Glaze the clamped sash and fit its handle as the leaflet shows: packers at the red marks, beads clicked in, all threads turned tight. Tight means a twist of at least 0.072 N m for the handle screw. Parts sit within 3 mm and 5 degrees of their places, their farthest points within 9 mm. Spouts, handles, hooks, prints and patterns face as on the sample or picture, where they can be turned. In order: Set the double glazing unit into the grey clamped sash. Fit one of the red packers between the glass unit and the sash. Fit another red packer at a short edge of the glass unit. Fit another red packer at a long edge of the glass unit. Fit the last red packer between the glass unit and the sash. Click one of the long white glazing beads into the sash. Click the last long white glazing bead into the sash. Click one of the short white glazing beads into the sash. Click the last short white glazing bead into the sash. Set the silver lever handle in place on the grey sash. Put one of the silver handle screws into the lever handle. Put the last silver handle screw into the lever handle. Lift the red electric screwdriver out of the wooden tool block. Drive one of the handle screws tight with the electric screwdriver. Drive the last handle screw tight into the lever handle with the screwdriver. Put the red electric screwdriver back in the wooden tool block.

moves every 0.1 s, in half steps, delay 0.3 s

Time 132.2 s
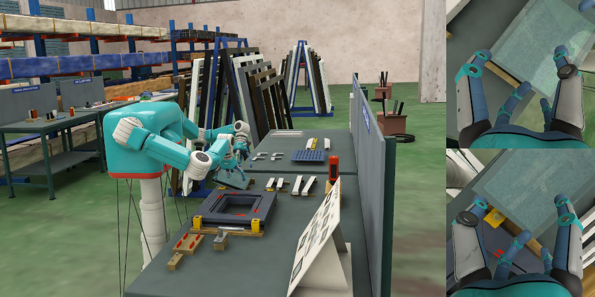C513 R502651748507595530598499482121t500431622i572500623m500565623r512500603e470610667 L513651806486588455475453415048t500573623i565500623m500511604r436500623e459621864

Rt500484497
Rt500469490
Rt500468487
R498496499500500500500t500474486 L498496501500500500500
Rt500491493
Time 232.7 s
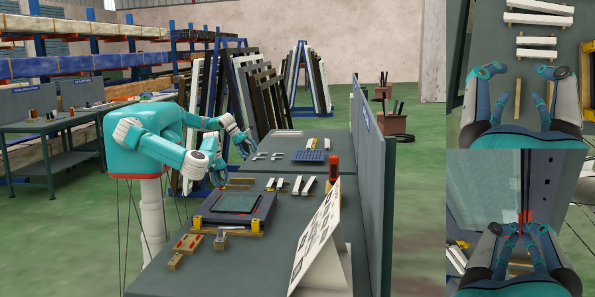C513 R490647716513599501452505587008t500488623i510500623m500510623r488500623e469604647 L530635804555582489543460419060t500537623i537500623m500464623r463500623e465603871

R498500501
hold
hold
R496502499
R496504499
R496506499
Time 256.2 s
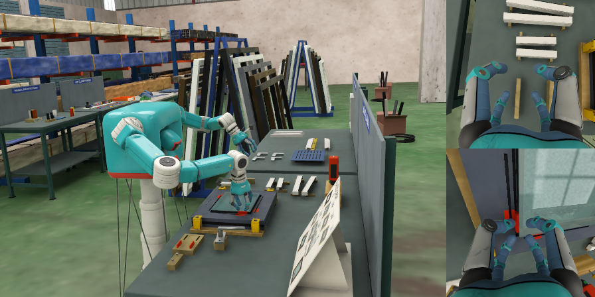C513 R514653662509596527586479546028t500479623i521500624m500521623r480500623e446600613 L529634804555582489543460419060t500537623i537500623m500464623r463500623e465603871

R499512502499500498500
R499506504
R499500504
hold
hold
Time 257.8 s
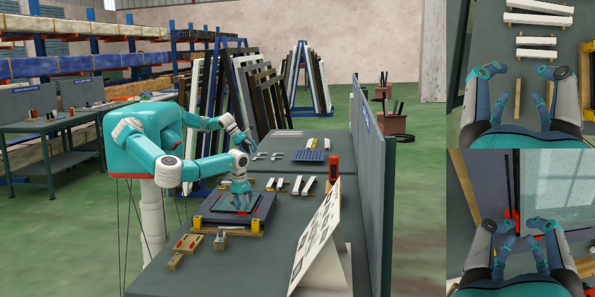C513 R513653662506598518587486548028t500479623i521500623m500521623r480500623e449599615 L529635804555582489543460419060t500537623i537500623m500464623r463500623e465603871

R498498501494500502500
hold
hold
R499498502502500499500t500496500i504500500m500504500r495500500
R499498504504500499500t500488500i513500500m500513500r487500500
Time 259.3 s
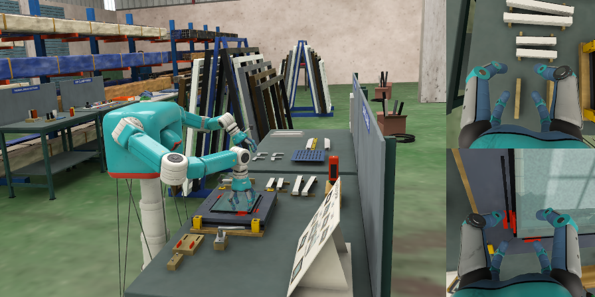C513 R514653665504599511587491549069t500459623i541500623m500541623r459500623e452599618 L529635804555582489543460419060t500537623i537500623m500464623r463500623e465603871

R500500508508500498500
R500500506510500497500
R500500506508500498500
R499500504506500498500
R499506504504500499500
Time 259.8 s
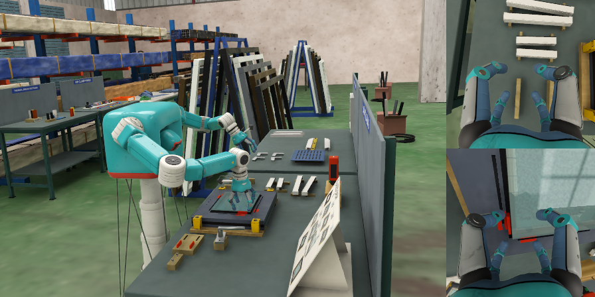C513 R514653667506598519587485548069t500459623i541500623m500541623r459500623e450600617 L529635804555582489543460419060t500537623i537500623m500464623r463500623e465603871

R499512502
R498514501502500499500
R498510501
R496504501
R494500502
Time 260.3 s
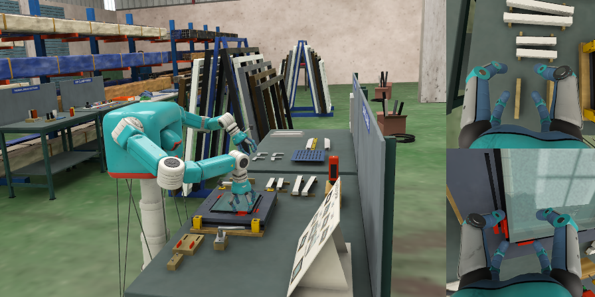C513 R514656668508597523586482547069t500459623i541500623m500541623r459500623e449602617 L530635804555582489543460419060t500537623i537500623m500464623r463500623e465603871

R494498500
R492498500
R492498502
R494498502
R494496502
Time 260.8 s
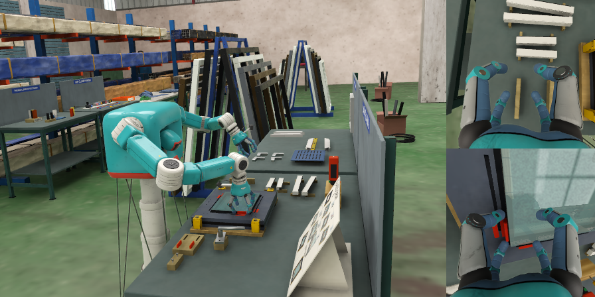C513 R513657668508597524586482547069t500459623i541500623m500541623r459500623e448603616 L530635804555582489543460419060t500537623i537500623m500464623r463500623e465603871

hold
hold
R499494498
R500486492
R498478486
R498480486
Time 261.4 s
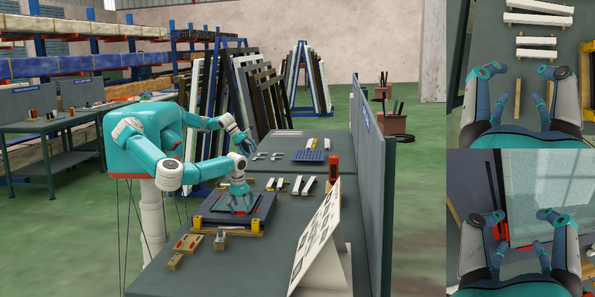C513 R512657668508597524586482547069t500459623i541500623m500541623r459500623e448604616 L529635804555582489543460419060t500537623i537500623m500464623r463500623e465603871

R497486490
R496490495
Re501490496
hold
R500496500
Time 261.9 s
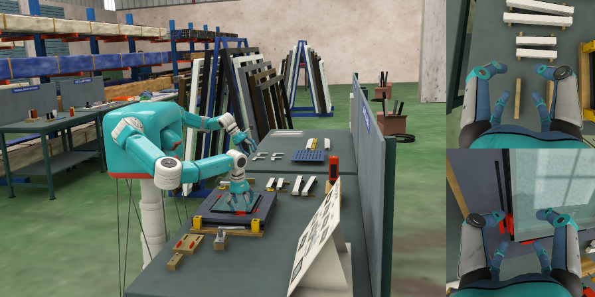C513 R512654665508597524586481547069t500459623i541500623m500541623r459500623e447602614 L529635804555582489543460419060t500537623i537500623m500464623r463500623e465603871

hold
hold
R496492499497498497500t500504500i496500500m500496500r504500500
R492486494496496493500t500512500i489500500m500489500r511500500
R481476487489490484500t500501500i498500500m500498500r502500500
R468470478479482473500t500502500i497500500m500497500r502500500
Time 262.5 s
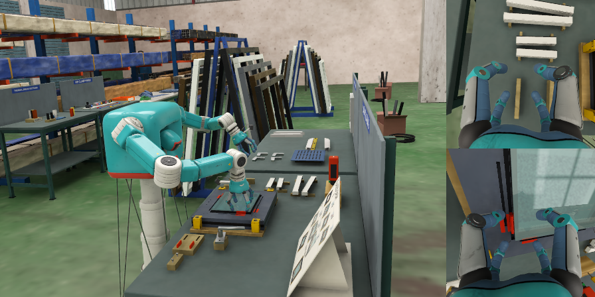C513 R512653665508597524586482547069t500459623i541500623m500541623r459500623e447600614 L530635804555582489543460419060t500537623i537500623m500464623r463500623e465603871

R454466464468474462500t500504500i495500500m500495500r505500500
R440464453460466458500t500504499i496500499m500496499r503500499
R435468444456458463500t500503500m500497500r503500500
R436474440455452476500t500501500i497500499m500498499r502500500
R436482432459446496500t500501500m500498500r501500500
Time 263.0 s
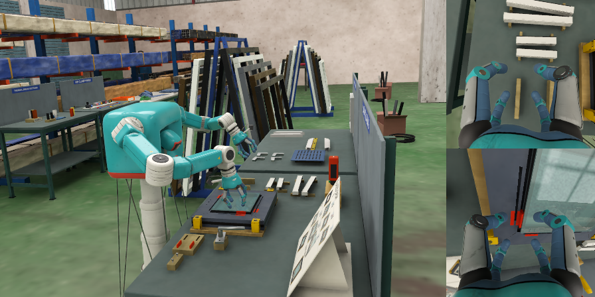C513 R506647660525596511575474561057t500465623i535500624m500535623r465500623e439595606 L530635804555582489543460419060t500537623i537500623m500464623r463500623e465603871

R431490425465442515500i499500500
R423494423471440530500t500501500i499500500m500498500r501500500
R413500426480438537500t500502500r502500500
R405508428487436539500t500501500i499500500r501500500
R400516432494436537500i499500500m500499500r501500500
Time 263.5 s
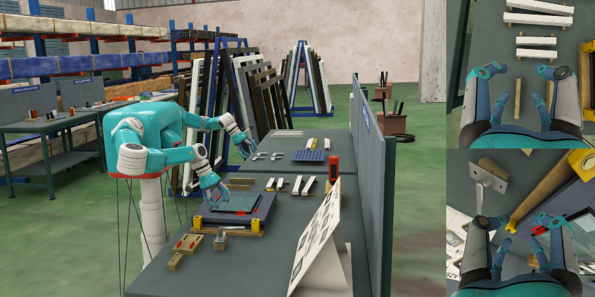C513 R489642642539592491534494594049t500468623i531500623m500531623r469500623e419581595 L530635804555582489543460419060t500537623i537500623m500464623r463500623e465603871

R402530439502438533500t500501500m500499500r501500500
R412544445504442528500
R432552456504452522500m500499500
R453554468505464515500m500501500
R473550481502480508500
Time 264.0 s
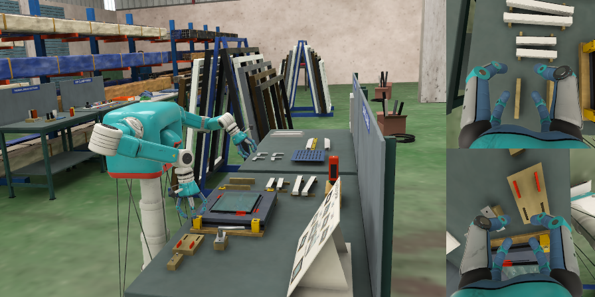C513 R464646624512599496477507597046t500470623i530500623m500529623r470500623e400563593 L529634804555582488543460419060t500537623i537500623m500464623r463500623e465603871

R489542491501492504500
R496528499
R500516500
R500506500
hold
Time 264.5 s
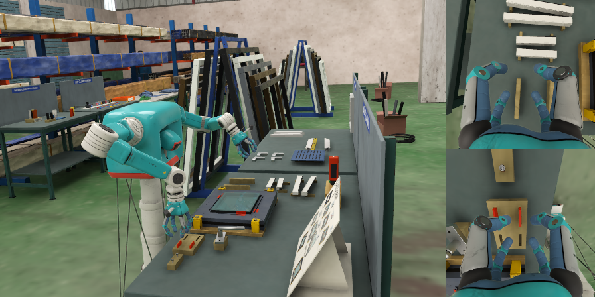C513 R452660616500600501451500587045t500471623i529500623m500530623r471500623e397565593 L529634804555582488543460419060t500537623i537500623m500464623r463500623e465603871

hold
R501504502t500504500i497500500m500496500r503500500
R501512502499500498500i496500500r504500500
R500518500t500504500m500496500
R500520500t500504500i496500500m500496500r504500500
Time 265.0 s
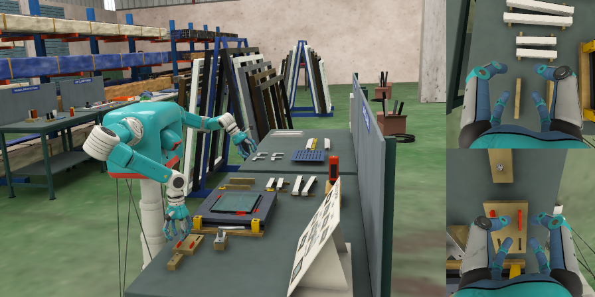C513 R452662616500600501451500587046t500471623i529500623m500530623r471500623e398567593 L529634804555582489543460419060t500537623i537500623m500464623r463500623e465603871

R499516502t500504500i496500500m500496500r504500500
R498510501t500504500m500496500r504500500
R498504499t500504500i496500500m500495500r504500500
Rt500504500i496500500r504500500
R500498500t500504500m500495500r504500500
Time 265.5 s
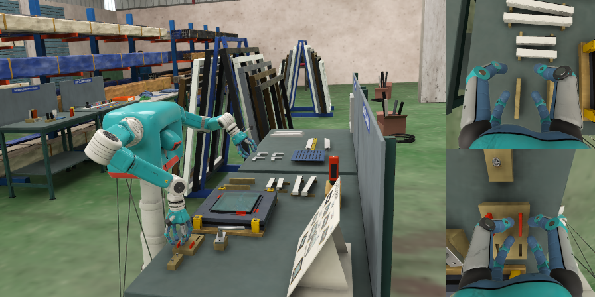C513 R453667617501600501451500587034t500477623i525500623m500525623r475500623e399570593 L529634804555582489543460419060t500537623i537500623m500464623r463500623e465603871

Rt500504500i496500500m500495500r504500500
Rt500504500i496500500m500495500r504500500
Rt500504500i496500500m500495500r504500500
Rt500504500i496500500m500495500r504500500
Rt500504500i496500500m500495500r504500500
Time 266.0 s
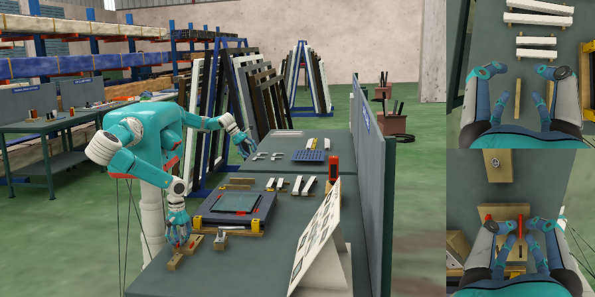C513 R453668616501600500451500587021t500483623i519500623m500518623r481500623e399571593 L529635804555582489543460419060t500537623i537500623m500464623r463500623e465603871

Rt500504500i496500500m500495500r504500500
Rt500504500i496500500m500495500r504500500
Rt500501500i496500500m500494500r505500500
Rt500499500i496500500m500500499r505500500
Rt500502499i499500499m500497498r501500499
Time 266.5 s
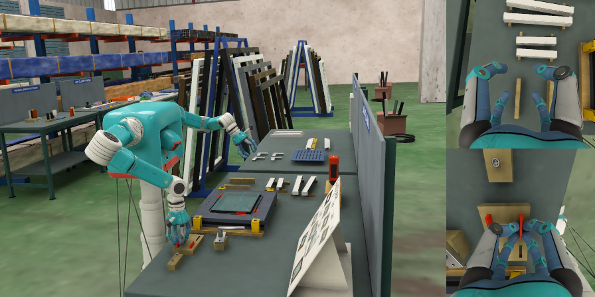C513 R453668616501600500451500587010t500488623i514500623m500512624r487500623e399571593 L529635804555582489543460419060t500537623i537500623m500464623r463500623e465603871

Rt500505498i496500498m500494497r504500498
Ri497500498
hold
Rr504500498
hold
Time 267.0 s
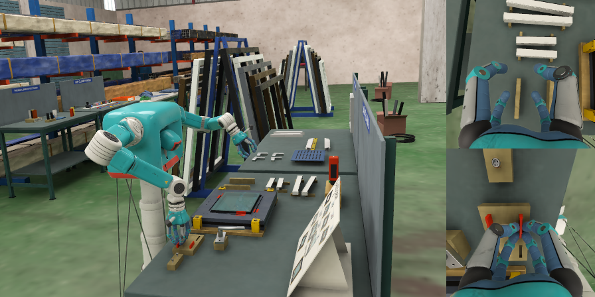C513 R453668616501600500451500587008t500489623i512500623m500511624r488500623e399571593 L529635804555582489543460419060t500537623i537500623m500464623r463500623e465603871

hold
R498496501
R498490501
R500480500
R500470500
R501454502
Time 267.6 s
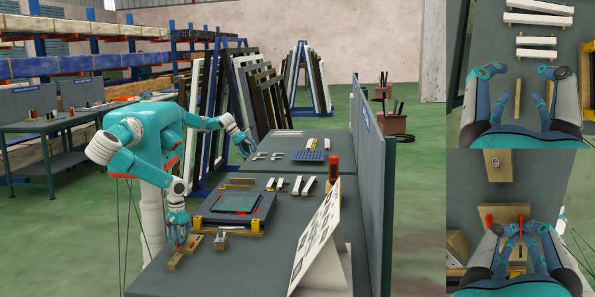C513 R453668616501600500451500587007t500490623i512500623m500511624r489500623e399571593 L529635804555582489543460419060t500537623i537500623m500464623r463500623e465603871

R506440505499500498500
R519428513496500495500
R532424524493500492500
R557428537492500486500
R579440547490500480500
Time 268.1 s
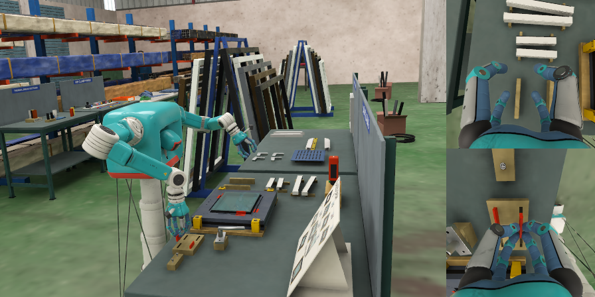C513 R453658617502600500451501587007t500490623i512500623m500511624r489500623e397565593 L529634804555582489543460419060t500537623i537500623m500464623r463500623e465603871

R594454557488500472500
R602466561488500466500e576548502
R604480567490500461500e581552505
R601490572494498458500e582564515
R593496581499498463500e579570520
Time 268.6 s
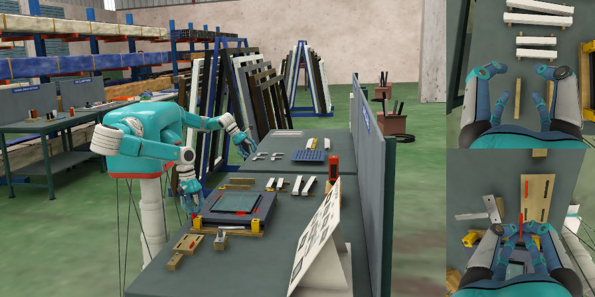C513 R470642627517598492452516586007t500490623i512500623m500511624r489500623e405566593 L529634804556582489543460419060t500537623i537500623m500464623r463500623e465603871

R587500587507498473500e584566531
R583504588510498493500
R582510586513498515500
R584514577515498535500
R581518568513498550500
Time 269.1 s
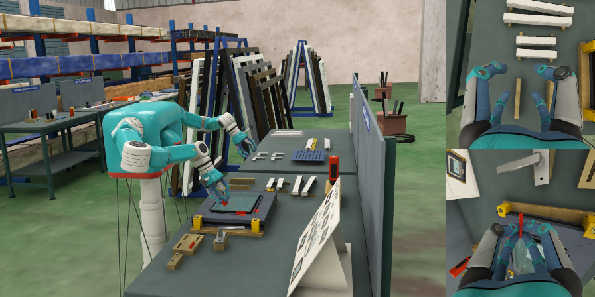C513 R497639647547587490459532586007t500490623i512500623m500511624r489500623e427583598 L529634804556582489543460419060t500537623i537500623m500464623r463500623e465603871

R569522556510498555500
R558526547510498553500
R541528534506498542500
R524528518504500528500
R511524507502500514500
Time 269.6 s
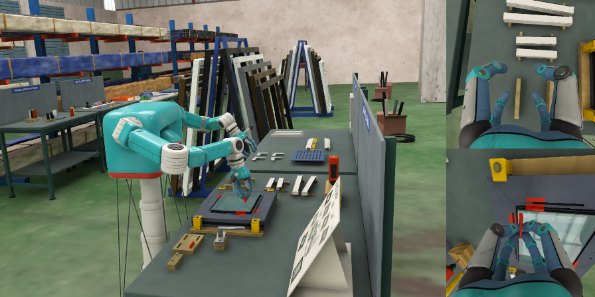C513 R518644667516599500452508587007t500490623i512500623m500511624r489500623e456589618 L530635804555582489543460419060t500537623i537500623m500464623r463500623e465603871

R502516501
R499508498
R498504499
hold
hold
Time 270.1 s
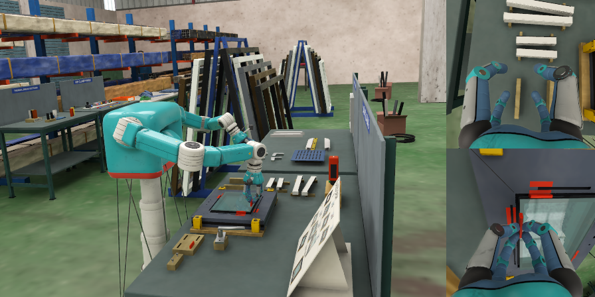C513 R525651672492600504451493587007t500490623i512500623m500511624r489500623e467592633 L530635804555582489543460419060t500537623i537500623m500464623r463500623e465603871

R499496498
hold
hold
hold
R502500499500496506500
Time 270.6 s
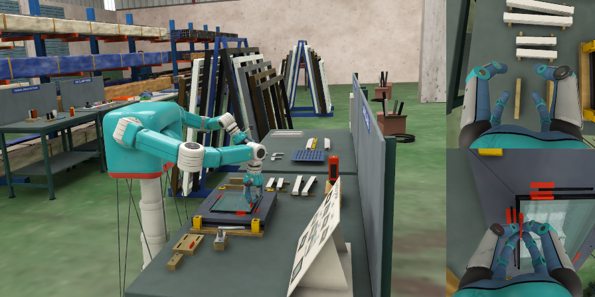C513 R524652672493600504451493587007t500490623i512500623m500511624r489500623e467592633 L530635804555582489543460419060t500537623i537500623m500464623r463500623e465603871

R506502498501492510500
R504502501502494508500
R502504501
R500508500
R498510499
R496508501
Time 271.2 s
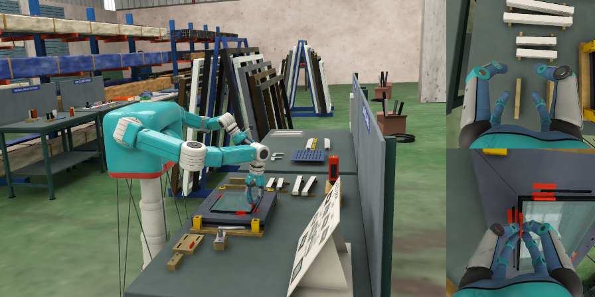C513 R526653672488599504448490585007t500490623i512500623m500511624r489500623e468592636 L530635804555582489543460419060t500537623i537500623m500464623r463500623e465603871

R496506501
R496504501
hold
R498500501
hold
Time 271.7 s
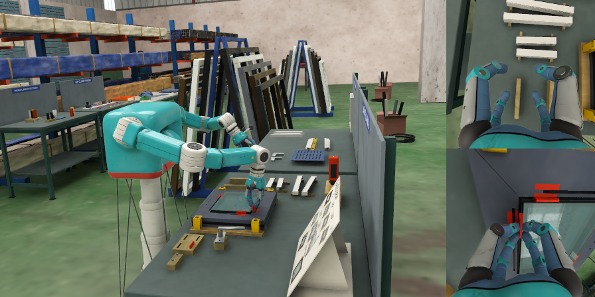C513 R525655671488599504448490585007t500490623i512500623m500511624r489500623e468594636 L530635804555582489543460419060t500537623i537500623m500464623r463500623e465603871

hold
hold
Rt500501499i498500499m500497499r502500499
Rt500501500i499500500m500499500r501500500
R498498501t500498500i502500500m500502500r498500500
Rt500497500i503500500m500503500r497500500
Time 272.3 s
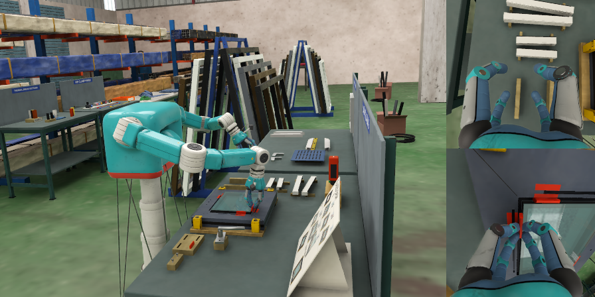C513 R525656671488599504448490585007t500490623i512500623m500511624r489500623e468594636 L530635804555582489543460419060t500537623i537500623m500464623r463500623e465603871

Rt500496500i504500500m500504500r496500500
Rt500493500i507500500m500509500r493500500
Ri505500500m500508499r495500500
Ri503500500m500505499
hold
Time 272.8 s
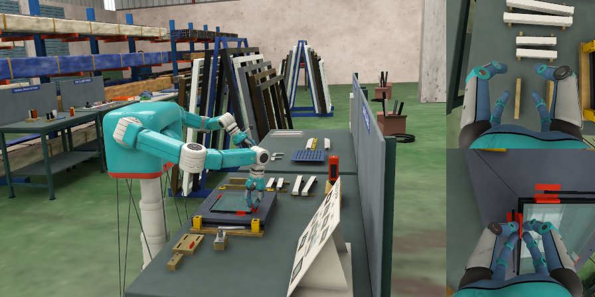C513 R525656671488599504448490585014t500486623i515500623m500513624r485500623e468594636 L530635804555582489543460419060t500537623i537500623m500464623r463500623e465603871

hold
R498496501m500499500
R498494501499502498500
R498490501498502492500
R498486501496504487500
R496484501495504485500
R496486501495504485500
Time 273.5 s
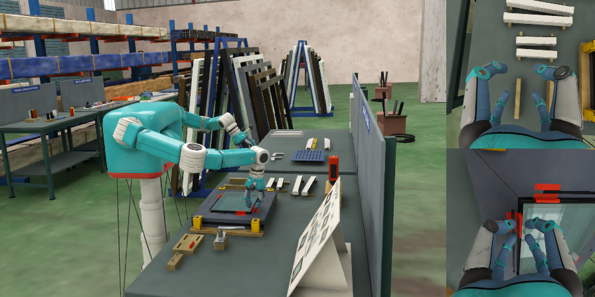C513 R525656672488599504448490585025t500481623i519500623m500519623r481500623e468594636 L530635804555582489543460419060t500537623i537500623m500464623r463500623e465603871

R498490501497504489500
R498492501498502494500
hold
R498496501499500498500
hold
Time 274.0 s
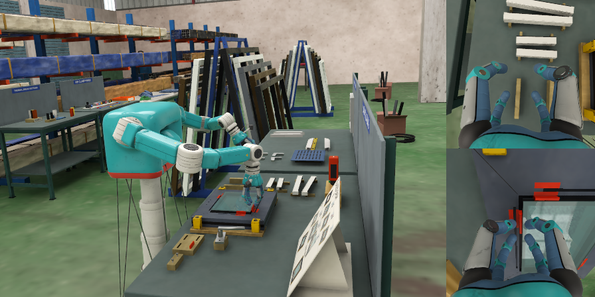C513 R525653672500600501451499587024t500481623i519500623m500518623r481500623e465593631 L529635804555582489543460419060t500537623i537500623m500464623r463500623e465603871

hold
hold
R498498499502500508500t500498500i502500500m500502500r498500500
R499498496505500517500
R501496496509500529500
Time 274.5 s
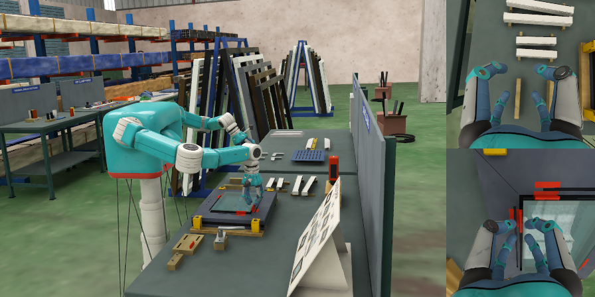C513 R525653672502600501451500587024t500481623i519500623m500518623r481500623e465593630 L530635804555582489543460419060t500537623i537500623m500464623r463500623e465603871

R501498496511500536500
R498500494510500534500
R497502497509500529500
R497508497505500517500
R498514499
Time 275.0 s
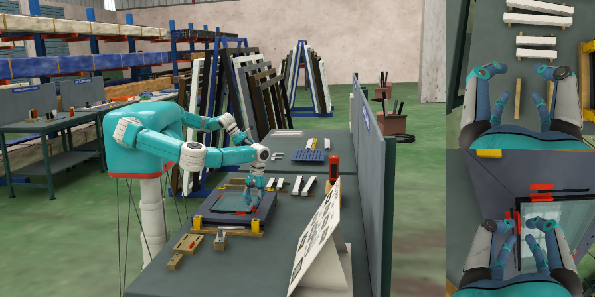C513 R525653671482598506452486587028t500479623i520500623m500520623r479500623e469593637 L530635804555582489543460419060t500537623i537500623m500464623r463500623e465603871

R498516499
R498512501
R496506501
R494500502
hold
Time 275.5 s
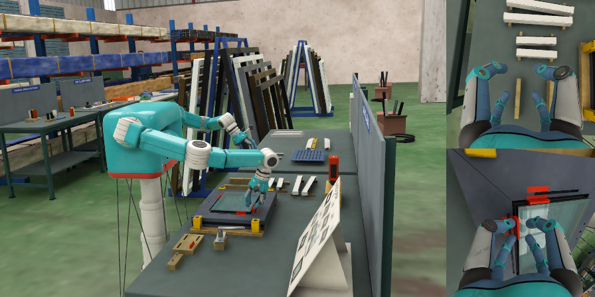C513 R524656670469594510455476586028t500479623i521500623m500520623r479500623e472594645 L530635804555582489543460419060t500537623i537500623m500464623r463500623e465603871

hold
R500492500
R502488499
R502482499
R502478499499500498500
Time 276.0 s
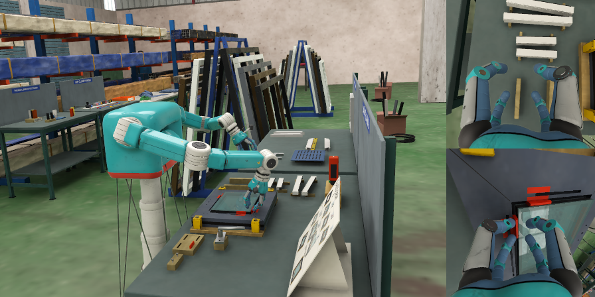C513 R524657670469595510455476586028t500479623i521500623m500520623r479500623e472595645 L530635804555582489543460419060t500537623i537500623m500464623r463500623e465603871

R501480502496500487500
R499486504493500475500e483490451
R497492505490500467500
R497494505489500464500
R496498507491500471500
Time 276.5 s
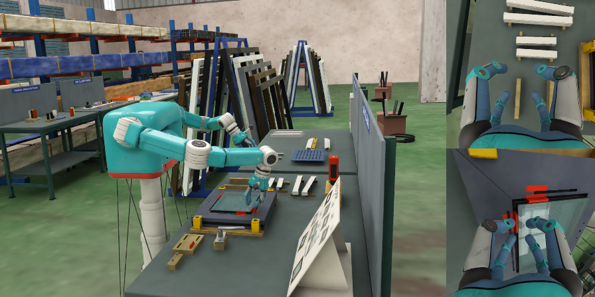C513 R525654670473596509454479586028t500479623i521500623m500520623r479500623e471593642 L530635804555582488543460419060t500537623i537500623m500464623r463500623e465603871

R497498505494500481500
R499498502498500488500
hold
R498496501499500498500
hold
